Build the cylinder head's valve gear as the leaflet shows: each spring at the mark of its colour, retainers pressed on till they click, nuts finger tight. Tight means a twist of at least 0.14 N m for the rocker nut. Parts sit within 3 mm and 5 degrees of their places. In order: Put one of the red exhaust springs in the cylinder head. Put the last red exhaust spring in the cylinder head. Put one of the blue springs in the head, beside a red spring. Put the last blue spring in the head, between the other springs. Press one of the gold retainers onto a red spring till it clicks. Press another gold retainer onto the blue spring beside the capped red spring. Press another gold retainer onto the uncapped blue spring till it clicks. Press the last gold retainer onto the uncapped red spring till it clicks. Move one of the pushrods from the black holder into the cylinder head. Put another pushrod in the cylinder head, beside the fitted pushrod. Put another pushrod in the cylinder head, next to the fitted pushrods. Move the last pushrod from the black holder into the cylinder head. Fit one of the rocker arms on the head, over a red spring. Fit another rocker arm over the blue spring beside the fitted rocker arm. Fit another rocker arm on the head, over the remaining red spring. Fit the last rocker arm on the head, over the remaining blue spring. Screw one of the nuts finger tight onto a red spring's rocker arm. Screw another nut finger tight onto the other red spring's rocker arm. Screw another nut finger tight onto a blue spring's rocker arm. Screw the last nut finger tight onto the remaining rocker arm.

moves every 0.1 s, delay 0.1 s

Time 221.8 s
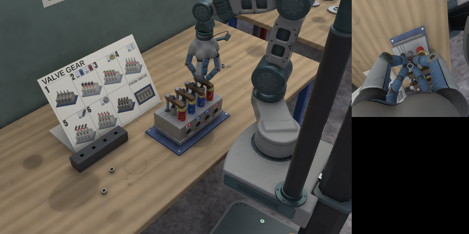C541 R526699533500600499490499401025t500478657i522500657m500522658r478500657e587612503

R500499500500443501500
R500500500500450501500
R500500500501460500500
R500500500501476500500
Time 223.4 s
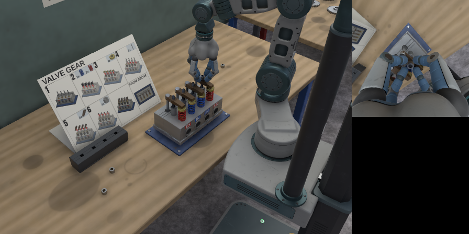C541 R526699533500600500573500432025t500478657i522500657m500522658r478500657e588611504

R500500500500508500500
R500500500500517500500t500504500i496500500r505500500
R500500500500528500500t500505500i496500500m500499499r505500500
R500500500500541500500t500499500i496500500r505500500
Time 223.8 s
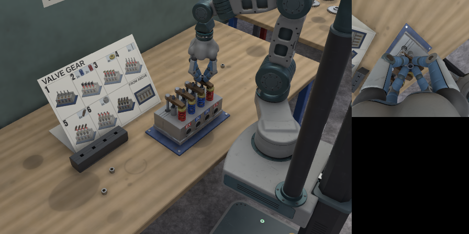C541 R526699533500600500559500419018t500482658i518500657m500518658r482500657e588612503

R500500500500552500500t500499500i496500500m500500499r499500500
R500500500500557500500t500503498i496500498m500494498r505500497
R500500500500558500500t500508497i491500495m500488496r510500495e500500500
R500500500500558500500t500511495i486500492m500483492r516500492
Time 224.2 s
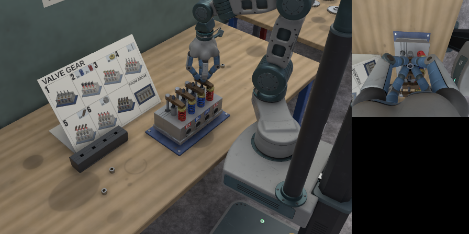C541 R526699533500600500486500401016t500483657i517500658m500517657r483500658e587612502

R500500500500557500500i485500492r516500492
R500500500500557500500
R500499500500558500500
R500499500499558500500
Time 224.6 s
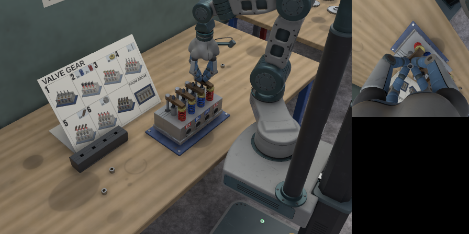C541 R526699533500600500422500438013t500484657i516500657m500516657r484500657e587612501

R500499500499558500500
R500499500500557500500
R500499500500557500500
R500499500500558500500
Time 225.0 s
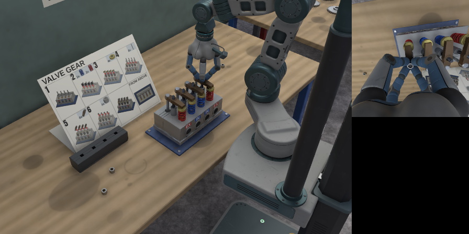C541 R526699533500600500402500520013t500484657i516500657m500516657r484500657e586612498

R500499500500558500500e497501494
R500499500500558500500
R500499500500557500500
R500499500500557500500
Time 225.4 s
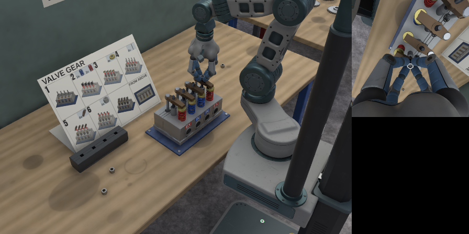C541 R526699533500600500452500588013t500484657i516500657m500516657r484500657e584613495

R500499500500558500500
R500499500500558500500
R500499500500557500500e493502490
R500499500500557500500
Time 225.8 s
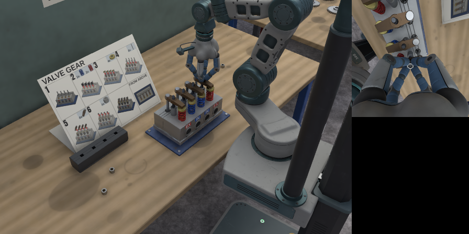C541 R526699533500600500536500593013t500484657i516500657m500516657r484500657e580614490

R500499500500558500500
R500499500500558500500
R500499500500557500500i487500493m501484491
R500499500500557500500e489501487
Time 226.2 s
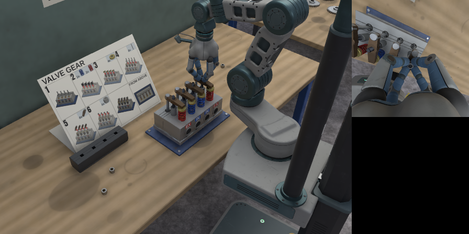C541 R526699533500600500595500532013t500484657i516500657m500516657r484500657e576615485

R500499500501556500500
R500499500501548500500
R500499500500537500500e485500488
R500499500500521500500
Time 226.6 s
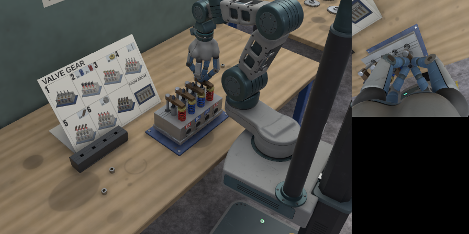C541 R526699533500600500586500448013t500484657i516500657m500516657r484500657e569615478

hold
hold
hold
hold
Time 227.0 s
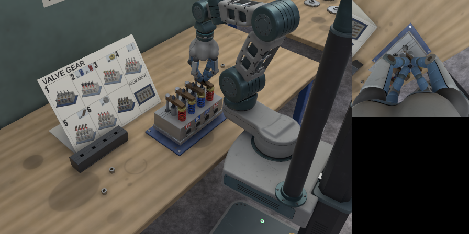C541 R526699533500600500579500438013t500484657i516500657m500516657r484500657e568615477

R500498500
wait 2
R500498500500497500500t500505498i493500497m501492496r508500496e497500498
R500498500500492500500t500499500i501500500m500499500r499500500e495500497
R500498500500483500500t500498500i502500500m500502500r498500500
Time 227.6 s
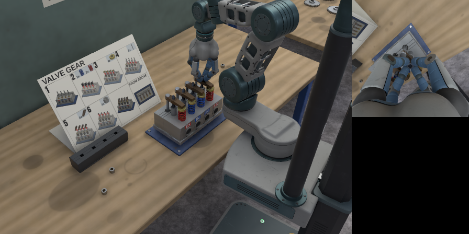C541 R526699533500600500582500443014t500483657i517500657m500516657r483500657e567615476

R500498500500473500500t500496500i504500500m500504500r496500500
R501499500500461500500m500503499
R500500500500453500500
R500500500500448500500m500502500r498500500e515500514
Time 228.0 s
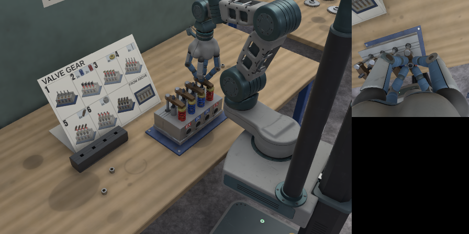C541 R526699533500600500599500485021t500480657i520500657m500520657r480500657e569615478

R500500500500445500500t500499500i501500500r498500500
R501500500500443500500i501500500
R500500500500443500500t500499500m500501500
R500500500500443500500i501500500
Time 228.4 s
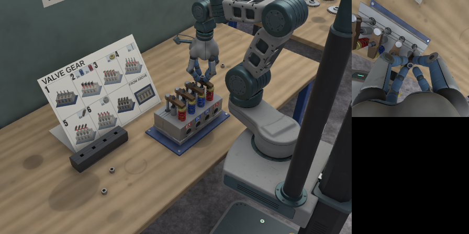C541 R526699533500600500570500571024t500479657i521500657m500521657r478500657e576615485

R500500500500443500500e512498515
R500499500500443500500
R500499500499443500500
R500500500499444500500
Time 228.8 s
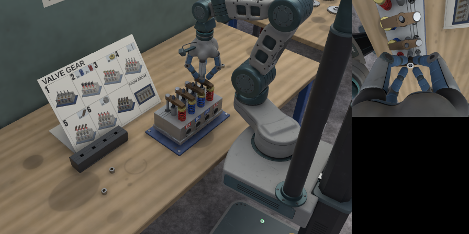C541 R526699533500600500492500600024t500478657i522500657m500522657r478500657e581614491

R500500500500444500500
R500500500500443500500
R500500500500444500500
R500500500500451500500
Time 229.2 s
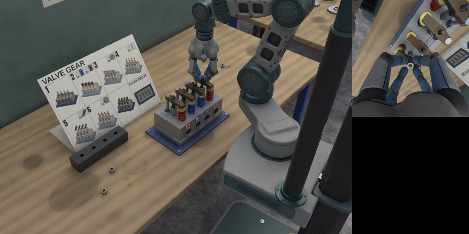C541 R526699533500600500426500568024t500478657i522500657m500522657r478500657e583613494

R500500500500461500500
R500500500500476500500
hold
hold
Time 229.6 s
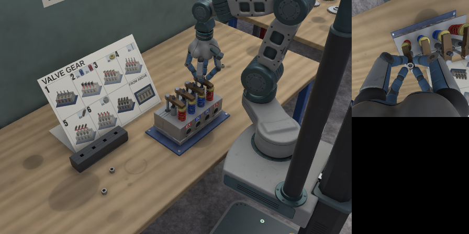C541 R526699533500600500403500525024t500478657i522500657m500522657r478500657e585613497

hold
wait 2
R500501500
hold
hold
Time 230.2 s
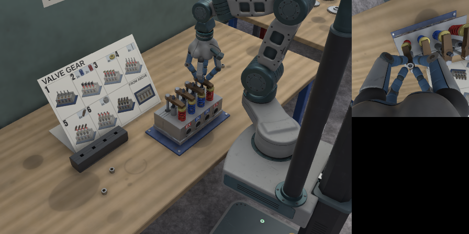C541 R526699533500600500403500525024t500478657i522500657m500522657r478500657e585613497

hold
R500500500500503500500t500504500i495500500m500496500r505500500
R500500500500507500500
R500500500500515500500t500504500m500495500r505500500
R500500500500524500500t500504500i495500500m500495500r505500500
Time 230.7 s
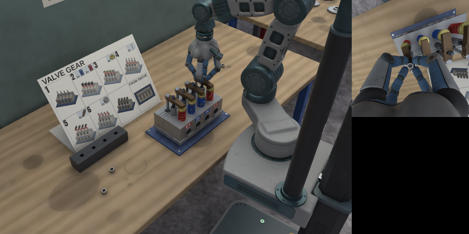C541 R526699533500600500405500530019t500481657i519500657m500519657r481500658e584613497

R500500500500536500500t500499500i495500500m500501500r505500500e499501497
R500500500500546500500t500501500i499500500m500499500r501500500
R500500500500550500500t500503498i495500497m500494497r507500496
R500501500500551500500t500507497i489500494m500488495r511500494
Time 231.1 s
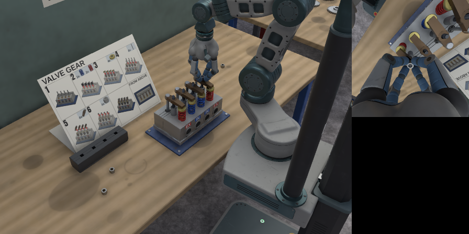C541 R526699533500600500439500579018t500482657i517500658m500518658r483500659e583614494

R500501500500551500500t500509496i486500492m500485493r515500492
R500500500500550500500m500487493
R500500500500544500500
R500499500500536500500
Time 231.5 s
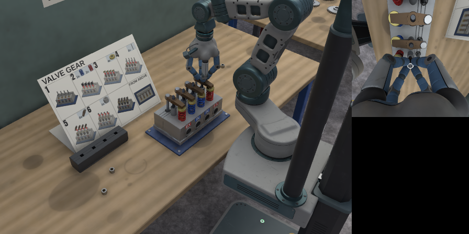C541 R526699533500600500501500600013t500484657i516500657m500516657r484500658e580614490

R500499500500527500500
R500500500500519500500
R500499500500510500500
Rt500506497i489500495m500490495r512500494
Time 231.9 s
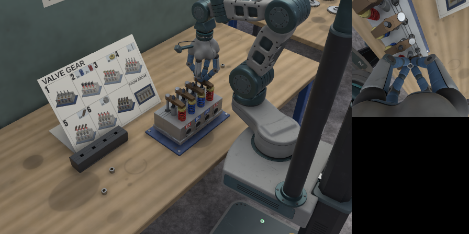C541 R526699533500600500543500590013t500484657i516500657m500516657r484500658e578614487

Rt500505498i491500496m500492496r509500495
hold
Rm500491496
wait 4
R500499500500502500500t500509495i485500492m500485492r515500492
R500499500500504500500t500514492i478500487m500478487r522500487
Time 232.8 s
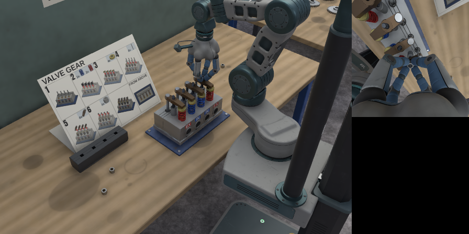C541 R526699533500600500546500589014t500484657i516500657m500517657r484500657e578615487

R500499500500507500500r523500487
R500499500500510500500
R500498500500513500500e501500499
R500498500500516500500
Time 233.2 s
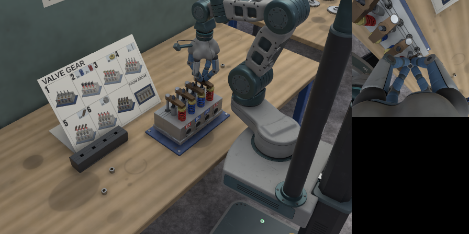C541 R526699533500600500557500582012t500485656i516500657m500516657r484500657e577615487

R500499500500517500500
R500498500501517500500
R500498500500517500500
R500499500500517500500
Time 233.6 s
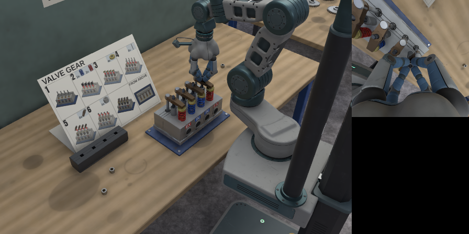C541 R526699533500600500575500566012t500485656i516500657m500516657r484500657e576615485

R500498500500517500500
R500498500500517500500
R500499500500517500500
R500498500500517500500
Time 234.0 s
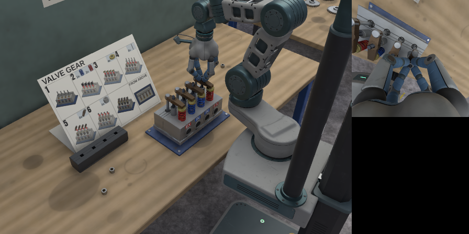C541 R526699533500600500588500547012t500485656i516500657m500516657r484500657e574615484

R500498500500518500500
R500498500500518500500
R500498500500517500500t500515492i476500485m500475485r525500485
R500498500500517500500t500517490i473500482m500472482r528500482
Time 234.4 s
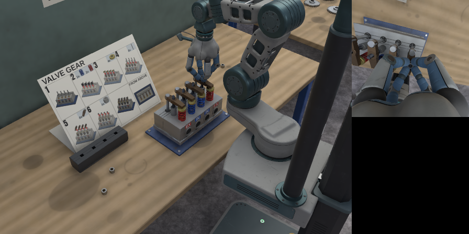C541 R526699533500600500598500522012t500485656i516500657m500516657r484500657e572615482

R500498500501517500500t500519489i470500480m500470480r531500480
R500498500501516500500
R500498500500513500500r531500479e500500499
R500498500500509500500
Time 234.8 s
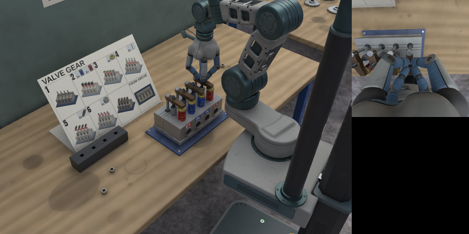C541 R526699533500600500600500495011t500485656i516500657m500515657r484500657e571615480

R501498500500506500500
R500498500500506500500
R500500500500498500500
hold
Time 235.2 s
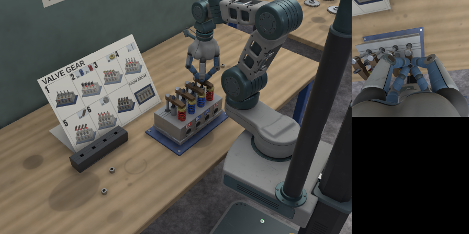C541 R526699533500600500599500488011t500485656i516500657m500515657r484500657e571615480

hold
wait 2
R500498500t500509495i484500491m500484491r516500491
R500497500t500501500i499500500m500501500r501500500
Rt500498500i502500500m500502500r498500500
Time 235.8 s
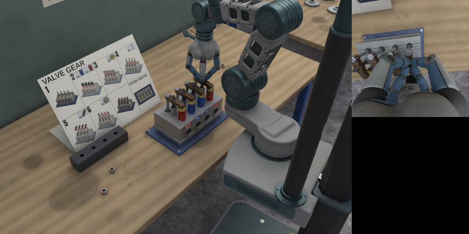C541 R526699533500600500600500492013t500485656i516500657m500516657r483500657e571615480

Rt500496500i504500500m500504500r496500500
hold
hold
Ri502500500m500502500r498500500
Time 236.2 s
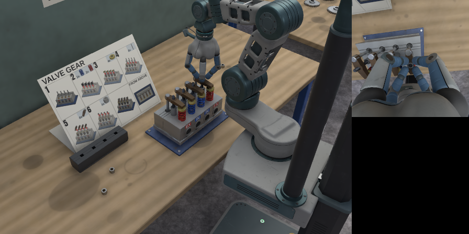C541 R526699533500600500600500491020t500481656i520500657m500520657r480500658e571615480

Rt500498501i502500500
R500501499
Rt500498501m500501500r499500500
Ri501500500
hold
Rt500499500
hold
R500495500
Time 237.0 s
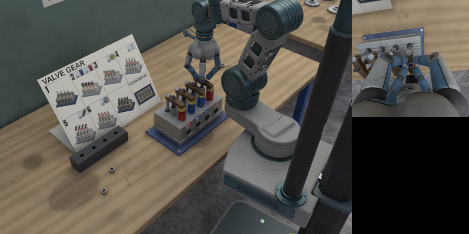C541 R526699533500600500600500491024t500478657i522500657m500521657r478500658e571615480

R500487500
R495481495500497500500
R487479487500491500500
R476481478500482500500
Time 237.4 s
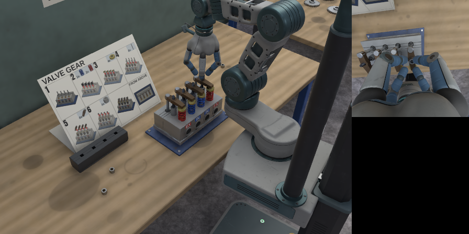C541 R524693531500600500600500495025t500478657i522500657m500522657r478500658e572616478

R466487470500474499500
R461494465500469499500
R460499463499465500500e492496511
R462503465499463500500
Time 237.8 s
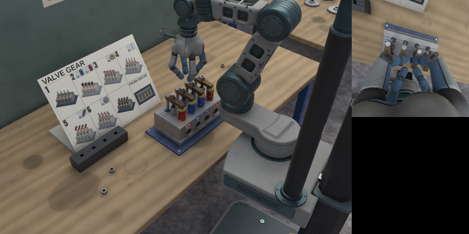C541 R509688518501600501594499535025t500478657i522500657m500522657r478500658e571616479

R465506468499462501500
R466508469499462501500
R468510470500463501500
R469511472500463501500
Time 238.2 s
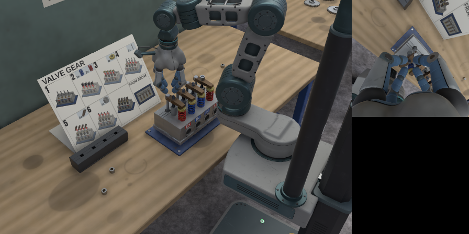C541 R494691503501600500560499580025t500478657i522500657m500522657r478500658e564613484

R469512472499462500500
R470513473499462500500
R471514473499463501500
R471515473500463501500
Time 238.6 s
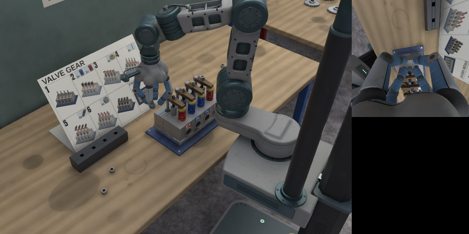C541 R481696491501600500507500600025t500478657i522500657m500522657r478500658e551612485

R470516473500462501500
R470518473499462501500
R470519472499463501500
R469521472500463501500
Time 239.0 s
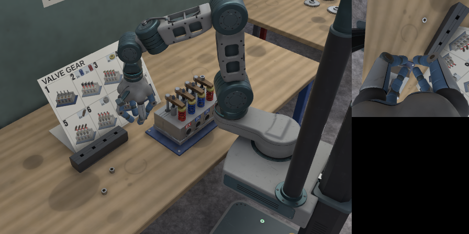C541 R468704479501600500452500588025t500478657i522500657m500522657r478500658e537612483

R468524470500463501500
R468526470500464501500
R468528472500467501500
R472529475500473501500
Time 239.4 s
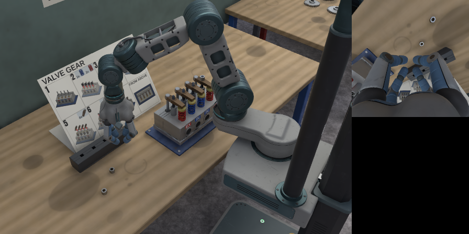C541 R454715466500600500413500549025t500478657i522500657m500522657r478500658e520617478

R479527481499479500500
R487522488499486500500
R493517495500492501500
R497510498500496501500
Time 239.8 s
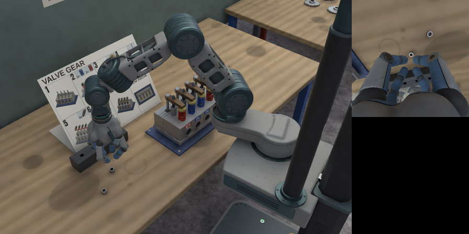C541 R446726458501600500402501522025t500478657i522500657m500522657r478500658e506624471

R500504500500498501500
hold
hold
hold
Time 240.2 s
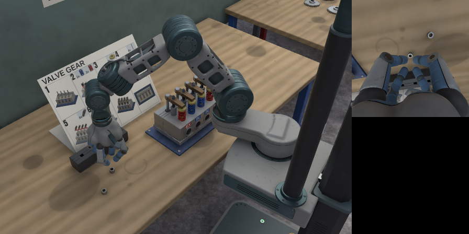C541 R446727458500600500402500520025t500478657i522500657m500522657r478500658e506625471

R500507500
R500514500
R501521500
R502524501
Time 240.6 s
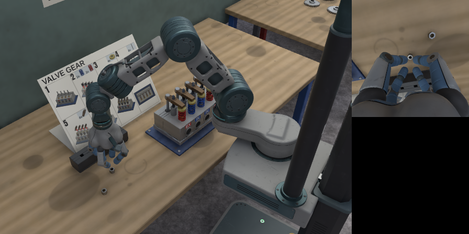C541 R446732458500600500402500520025t500478657i522500657m500522657r478500658e505626471

R501523501
R500519500
R500514500
R501510500
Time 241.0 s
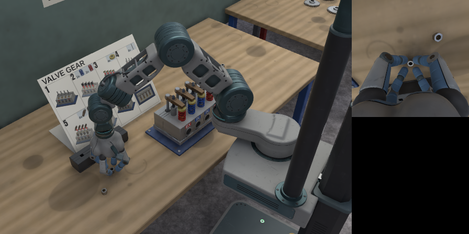C541 R446741458500600500402500520025t500478657i522500657m500522657r478500658e501629470

hold
R500501500
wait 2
Rt500505500i495500500m500496500r505500500
hold
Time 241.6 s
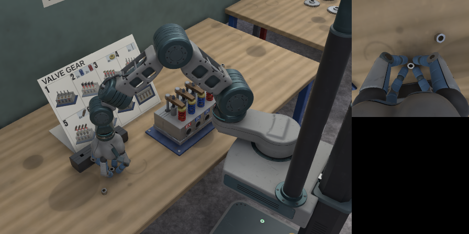C541 R446743458500600500402500520025t500478657i522500657m500522657r478500657e500630470

Rr505500500
Rt500505500i495500500m500496500r505500500
Rt500505500i499500500m500496500r501500500
Rt500501500i500500499m500498501
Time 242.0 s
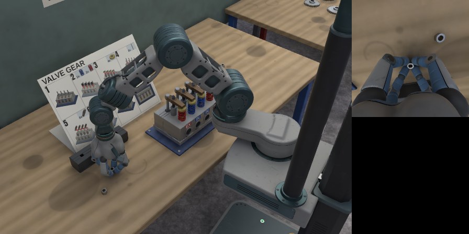C541 R446743458500600500402500520015t500484658i518500658m500518658r482500658e500630470

Rt500502498i494500497m500496498r506500497
Rt500505497i489500495m500491495r511500495
Rt500508496i486500494m500488493r514500493
Ri488500494
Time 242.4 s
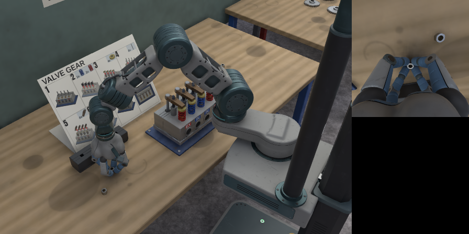C541 R446743458500600500402500520014t500484657i517500657m500517657r483500658e500630470

hold
Rr512500494
hold
R500496500
R500488501500499500500
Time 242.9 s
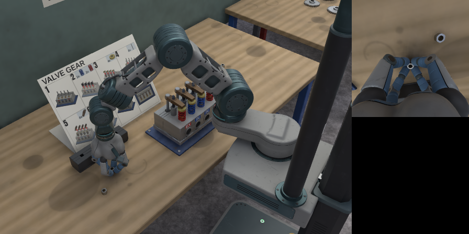C541 R446742458500600500402500520013t500484657i516500657m500516657r484500657e500630470

R505477504500493500500
R512468510500483500500
R519465517500474500500
R523466521500468500500
